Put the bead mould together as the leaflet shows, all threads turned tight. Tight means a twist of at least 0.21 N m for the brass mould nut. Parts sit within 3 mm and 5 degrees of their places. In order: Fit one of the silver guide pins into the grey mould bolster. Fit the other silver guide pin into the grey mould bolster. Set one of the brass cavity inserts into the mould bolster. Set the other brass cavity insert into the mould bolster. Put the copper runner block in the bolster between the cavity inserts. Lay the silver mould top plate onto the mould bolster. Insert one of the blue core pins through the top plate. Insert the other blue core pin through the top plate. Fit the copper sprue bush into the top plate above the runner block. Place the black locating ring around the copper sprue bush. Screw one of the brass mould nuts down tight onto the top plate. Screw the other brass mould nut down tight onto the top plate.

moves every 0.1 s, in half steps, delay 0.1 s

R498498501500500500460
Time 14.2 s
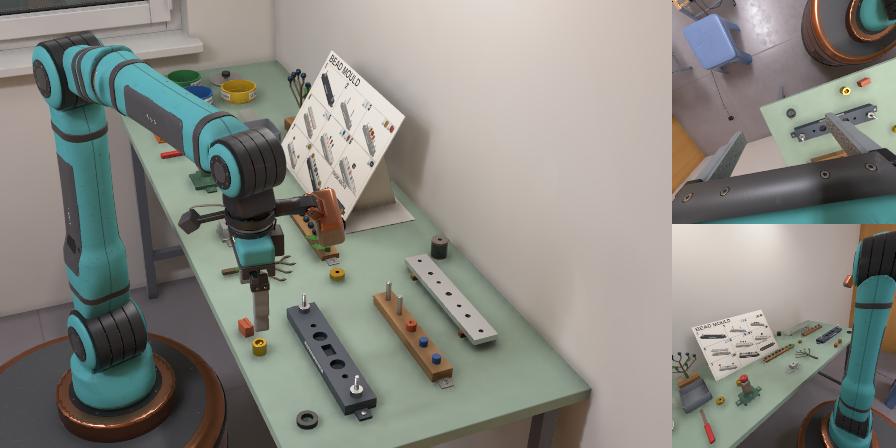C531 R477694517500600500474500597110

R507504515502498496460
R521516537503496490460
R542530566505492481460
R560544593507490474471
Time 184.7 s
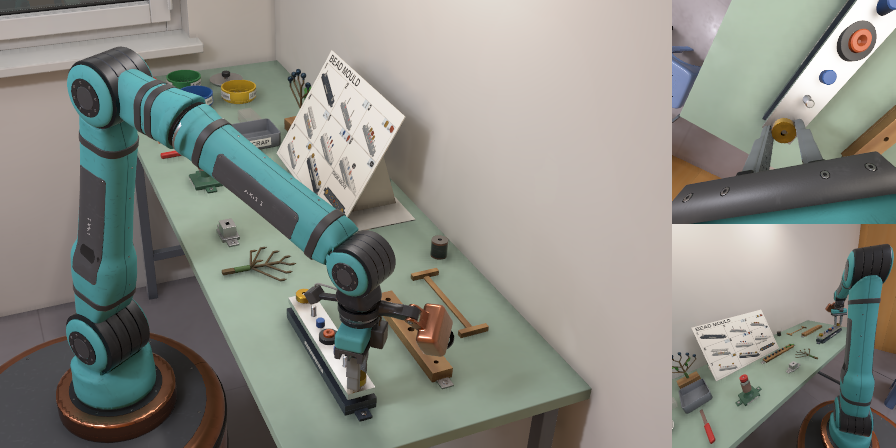C531 R516746535500600501548499588031

R498496501499574498500
R498496501497560500500
R498496501498554501500
R498496501500554500500
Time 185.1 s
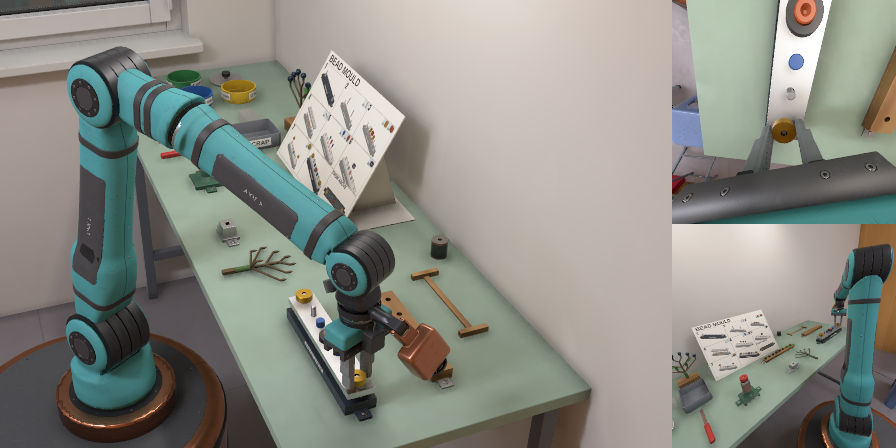C531 R516746535500600500576500564031

R498496501500576500500
R498496501500608500500
R498496501500636500500
R498496501498652501500
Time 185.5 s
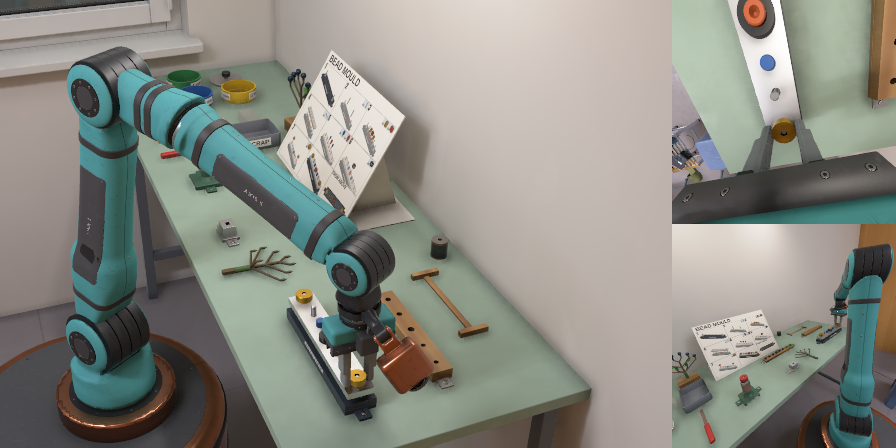C531 R516746535500600501598500522031

R498496501498656501500
R498496501498656501500
R498496501500634500500
R498496501500604500500
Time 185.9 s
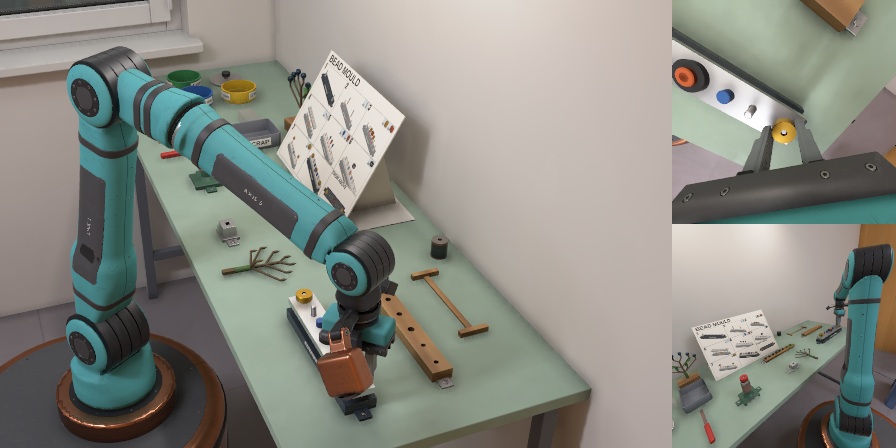C531 R516746535500600500583500445031

R498496501500576500500
R498496501500560500500
R498496501500554500500
R498496501500554500500
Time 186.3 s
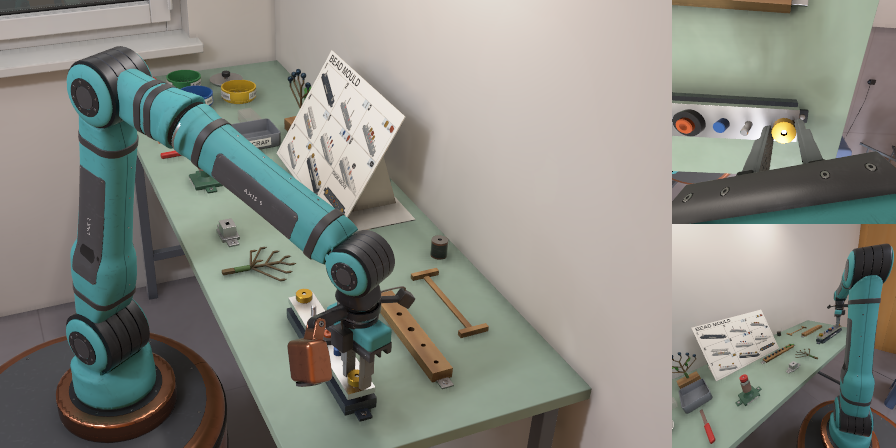C531 R516746535500600500557500418031

R498496501500574500500
R498496501501606502500
R498496501501634502500
R498496501501648502500
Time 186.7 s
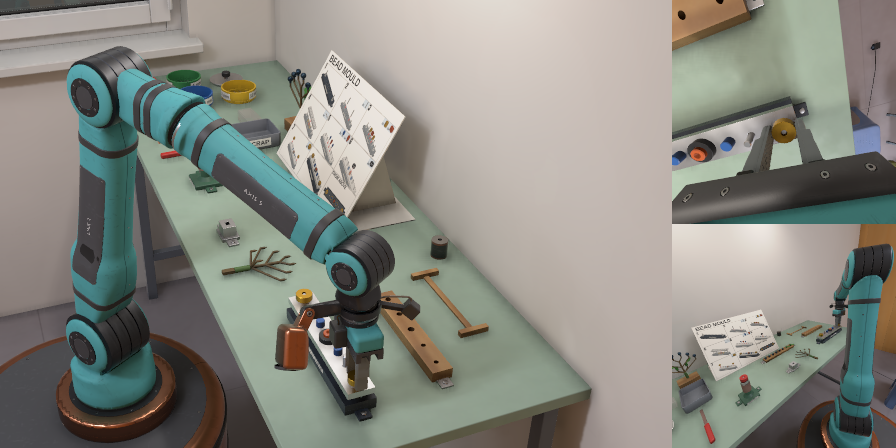C531 R516746535500600500513500401031

R498496501500624500500
R498496501500580500500
hold
hold
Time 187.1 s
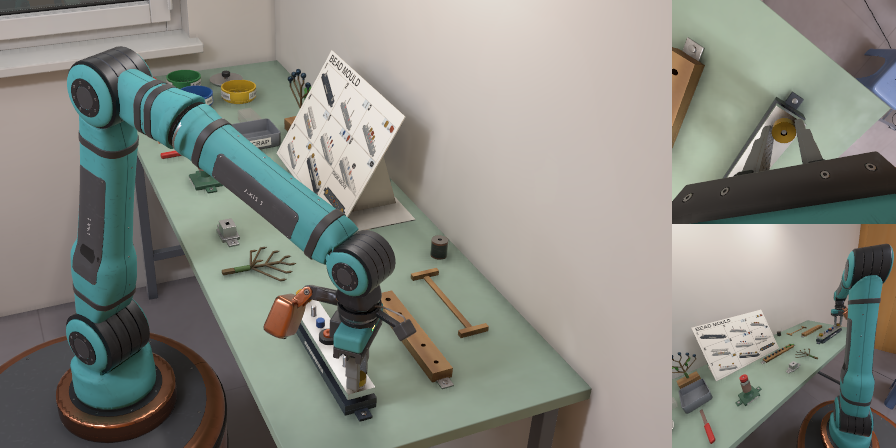C531 R516746535500600500461500408031

hold
hold
R498496501500458500508
R498496501500416500500
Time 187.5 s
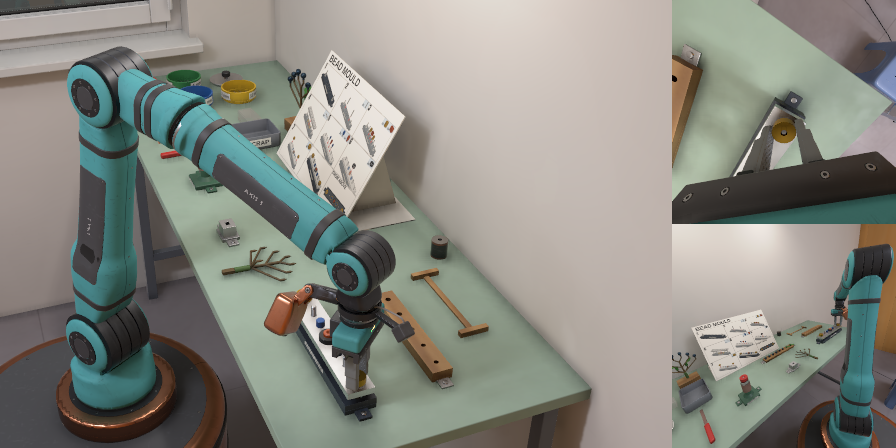C531 R516746535500600500462500408033

R498496501500380500500
R497496502502364499500
R497498502502358499500
R497498502500356497500
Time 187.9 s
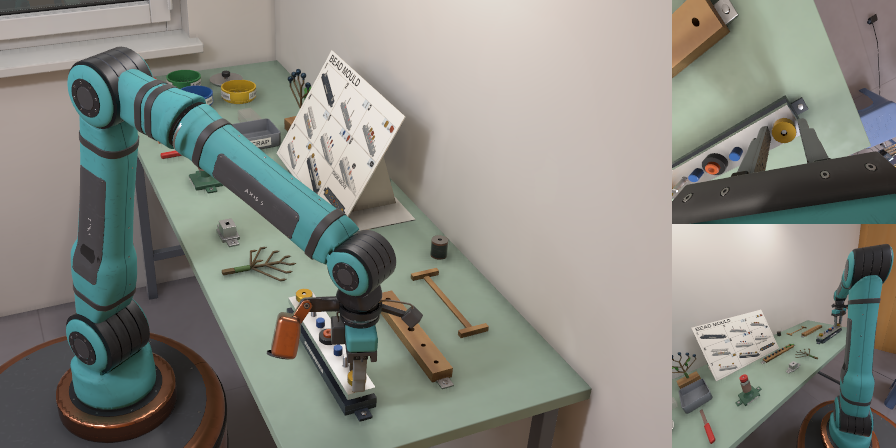C531 R517746535500600501526501403039

R498498501499356498500
R498496501499356498500
R498496501499356498500
R498496501499358498500
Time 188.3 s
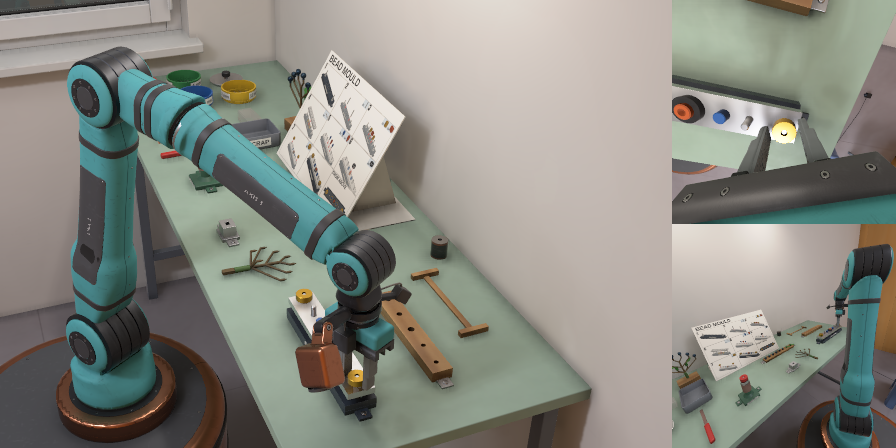C531 R517746535500600501585501448039

R497498500499358498500
R497498500499358498500
R498498501500356500500
R498496501502356499500
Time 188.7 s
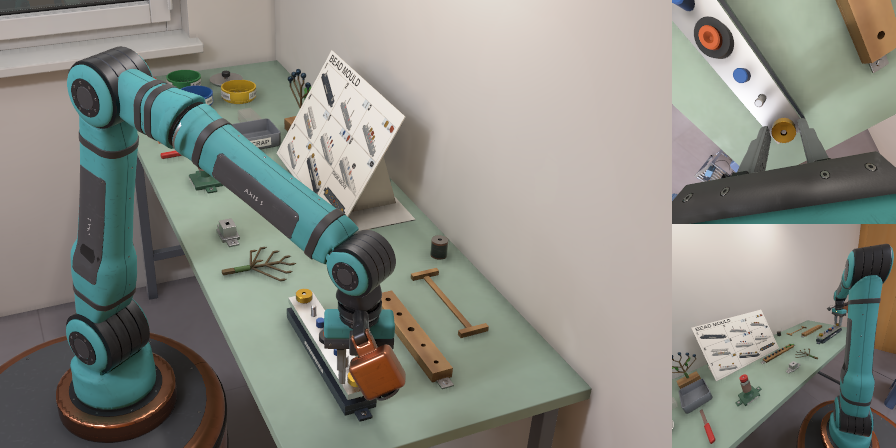C531 R517746535500600500598500520039

R498496501502356499500
R497496502502356499500
R496498501500356497500
R497498502499364498500
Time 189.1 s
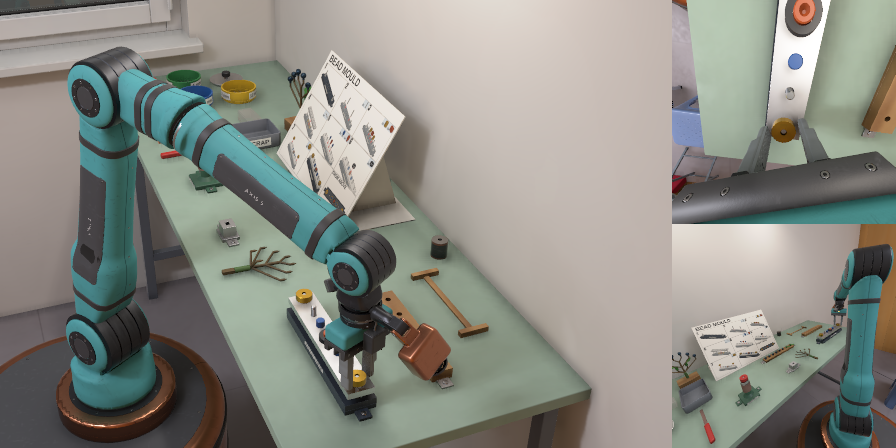C531 R517746535500600500558500582039

R498498501499398498500
R498496501500440500500
hold
hold
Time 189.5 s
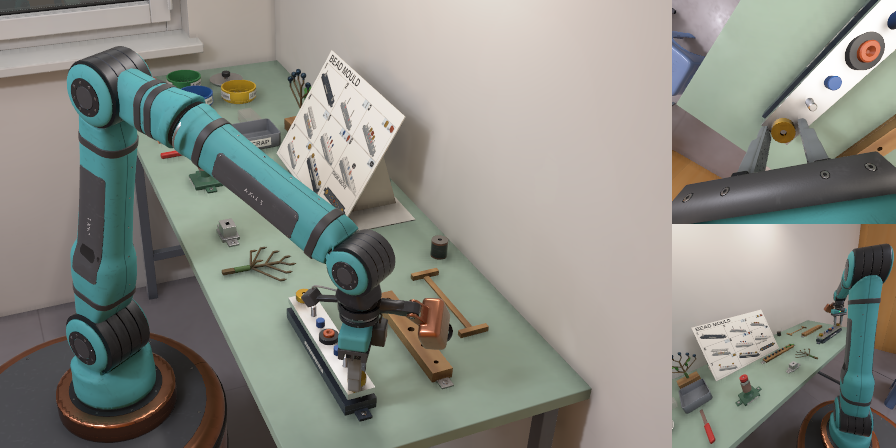C531 R516746535500600500517500598039

hold
hold
R498498501500544500490
R498498501500586500500
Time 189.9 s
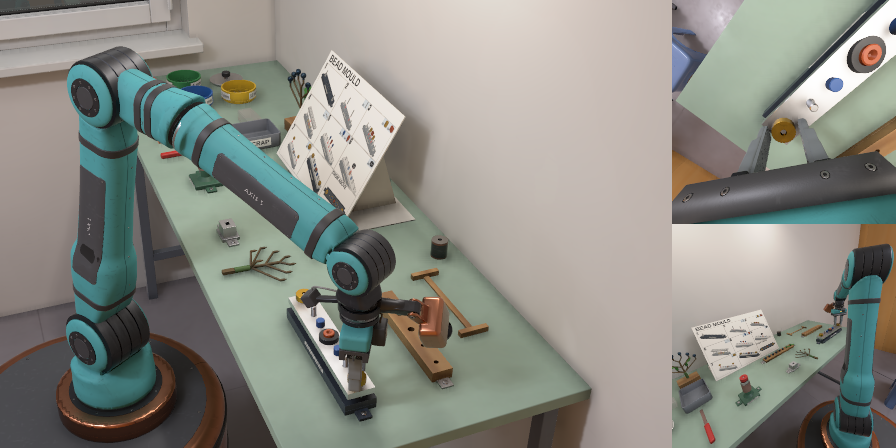C531 R516746535500600500519500598032

R498498501500624500500
R498498501500640500500
R498498501500646500496
R498498501500648500500
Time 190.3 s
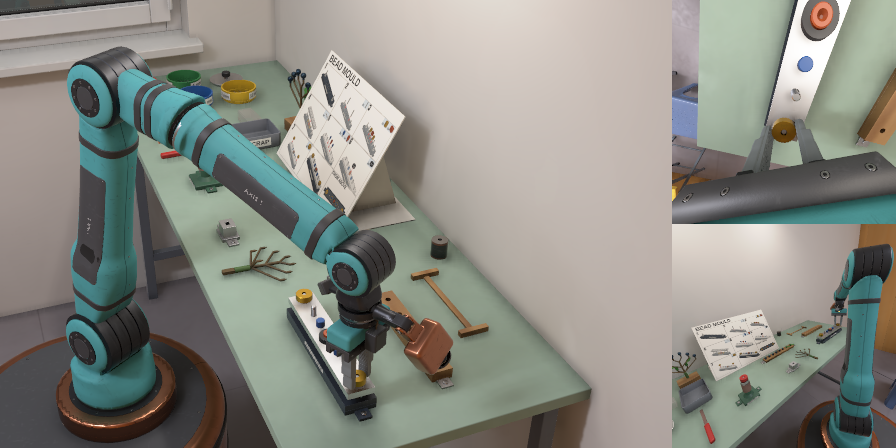C531 R516746535500600501576500565032

R498498501500648500500
R498498501500642500500
R498498501498618501500
R498498501498592501500
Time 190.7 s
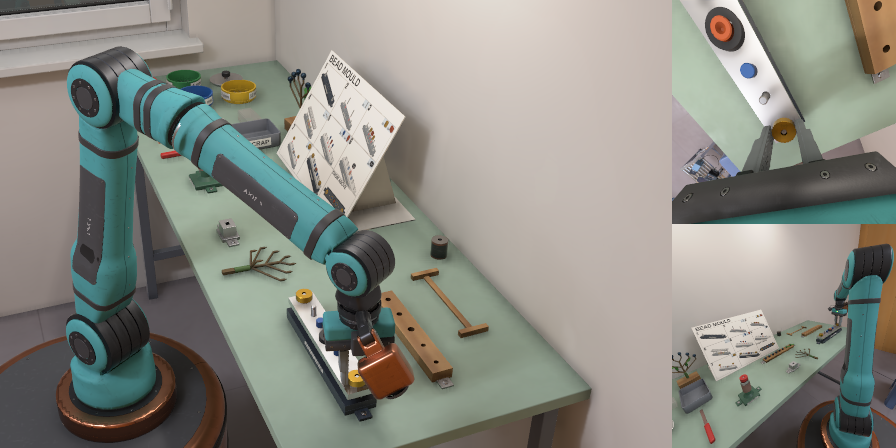C531 R516746535500600501600500496032

R498498501498568501500
R498496501500556500500
R498496501500552500500
R498496501500550500500
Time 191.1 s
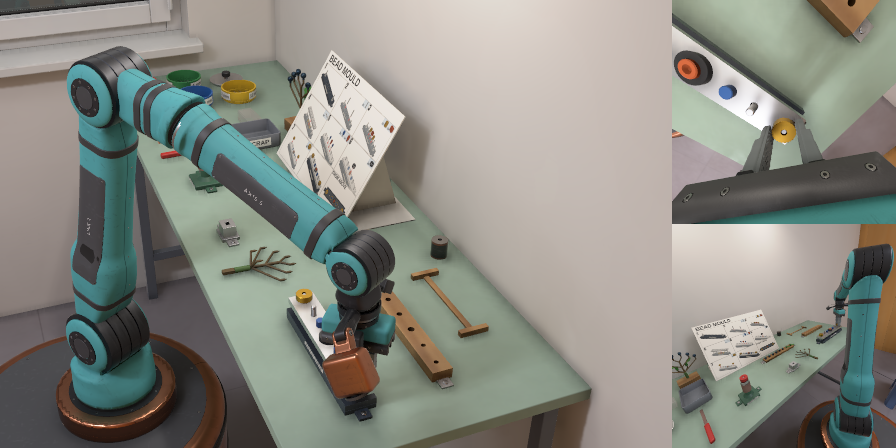C531 R516746535500600500593500462031

R498496501500550500500
R498496501500550500500
R498496501500550500500
R498496501500548500500
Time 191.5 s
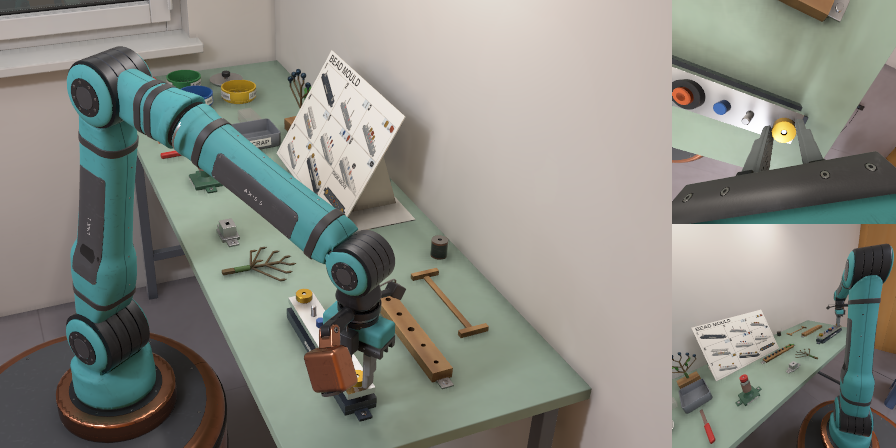C531 R516746535500600500580500439031

R498498501500540500500
R498498501500530500500
R498498501500496500500
hold
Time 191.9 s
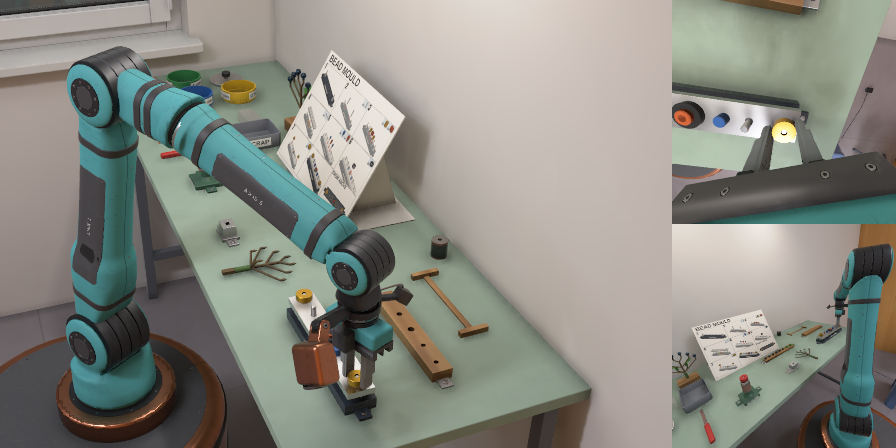C531 R517746535500600500569500427031

hold
hold
hold
R498496501500502500490
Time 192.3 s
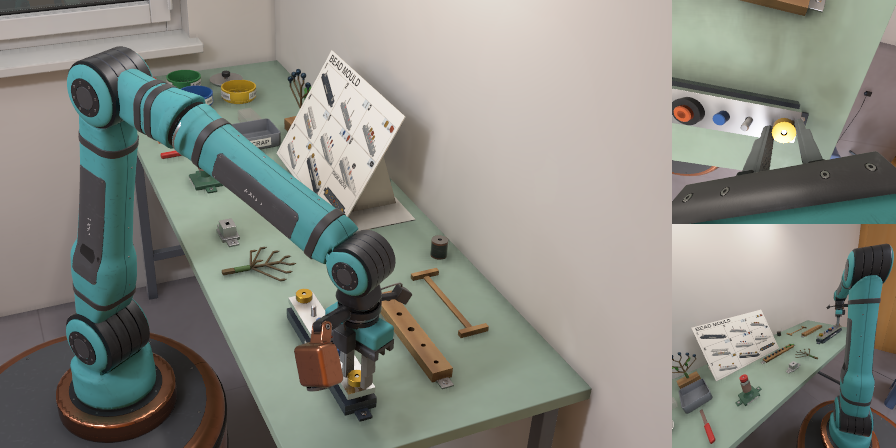C531 R517746535500600500573500431031

R498496501500510500500
R498496501500522500500
R497496500500534500500
R497496500500530500500
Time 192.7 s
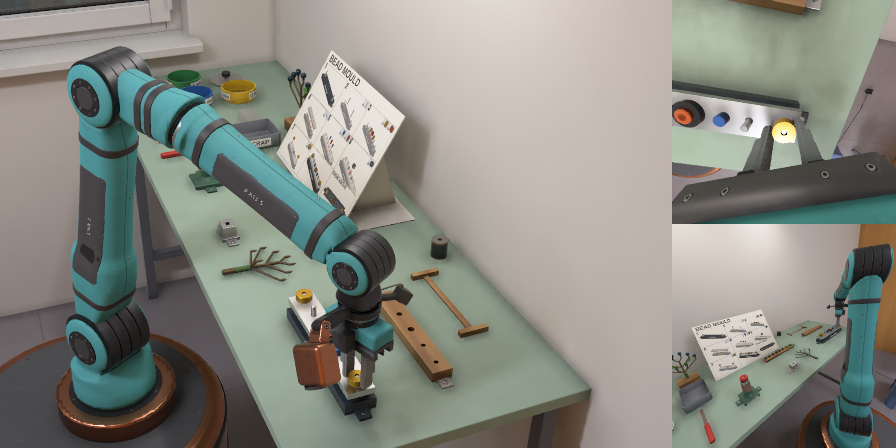C531 R517746535500600500567500426031

hold
hold
hold
hold
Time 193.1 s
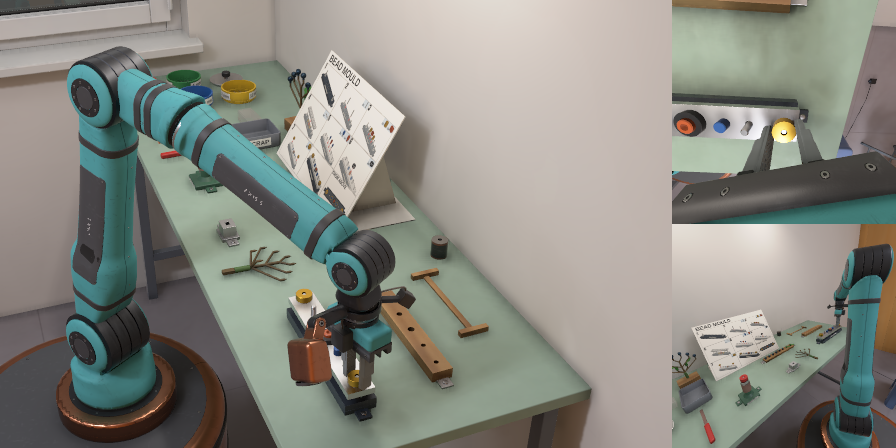C531 R516746535500600500562500421031

hold
R498496501500504500512
hold
hold
hold
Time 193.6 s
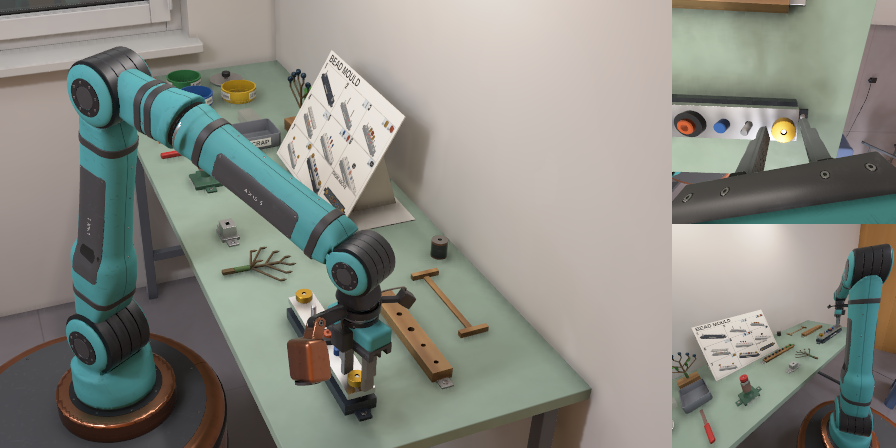C531 R516746535500600500561500421043

R497488502499500498500
R497470502499498498500
R497442502
R497414502
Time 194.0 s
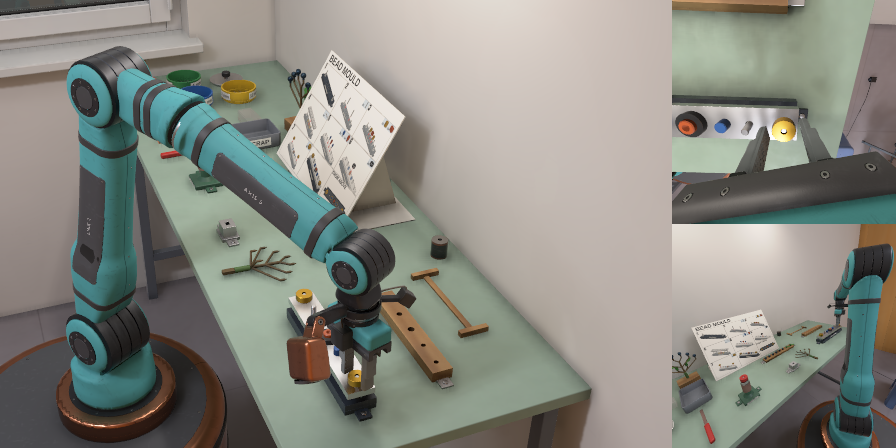C531 R516744535500600500561500421043

R497394500
R497382500
R497390500
R497406502
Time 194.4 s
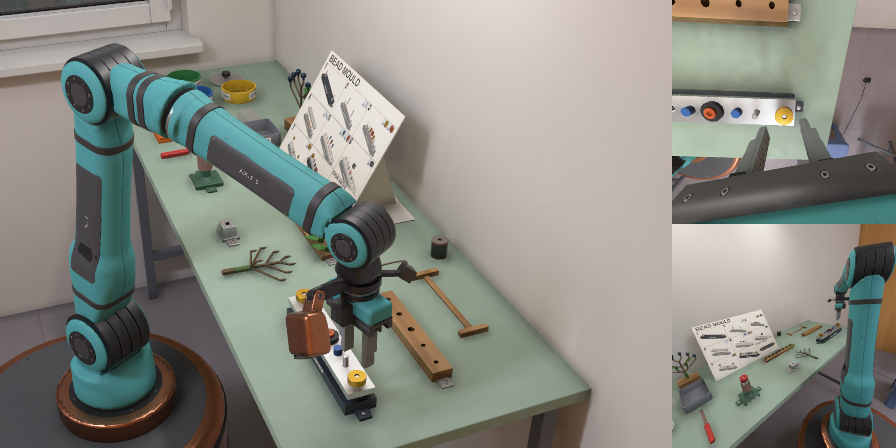C531 R516729535501600500561500421043

R497432502
R497458502
hold
R498490501
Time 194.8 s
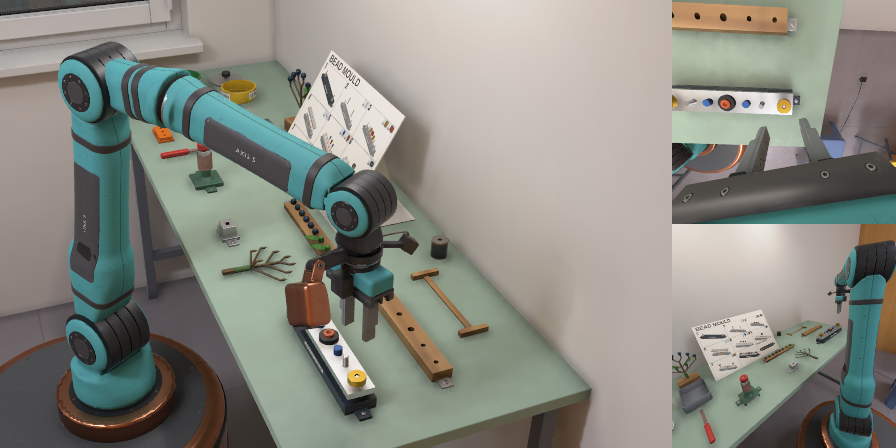C531 R516719535500600500561500421043

hold
hold
hold
hold
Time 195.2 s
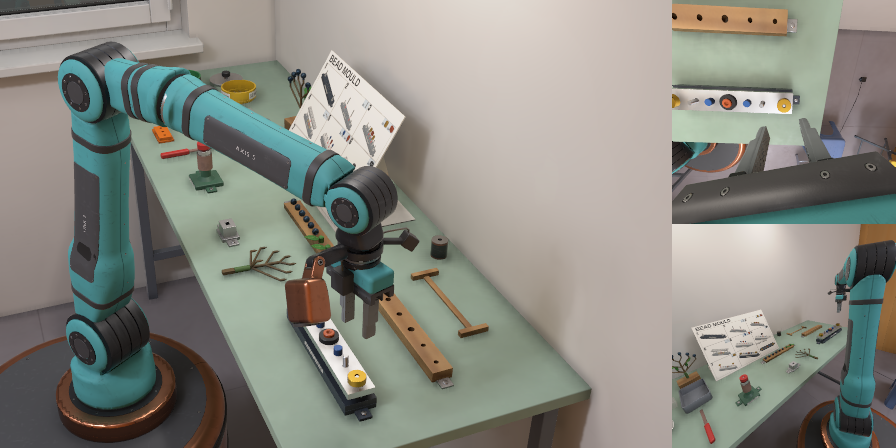C531 R516719535500600500561500421043

hold
hold
hold
hold
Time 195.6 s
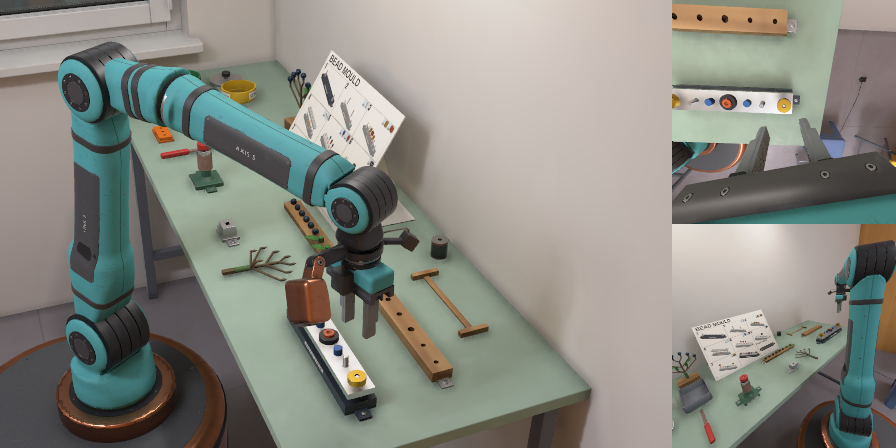C531 R516719535500600500561500421043

hold
hold
hold
hold
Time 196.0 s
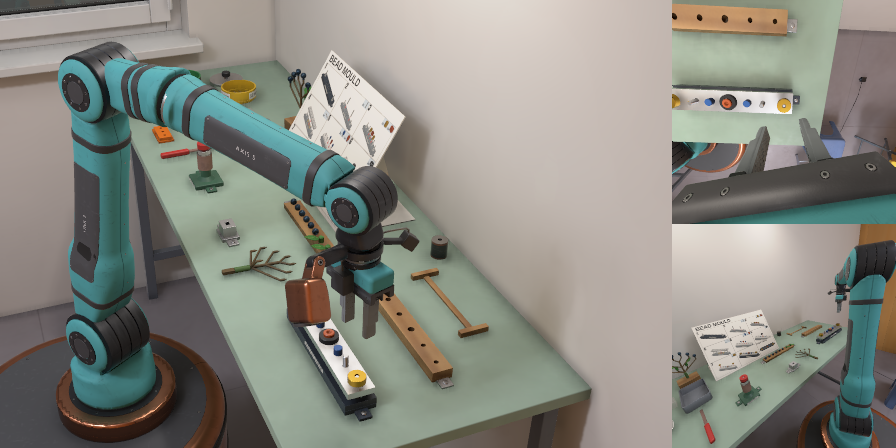C531 R516719535500600500561500421043

done
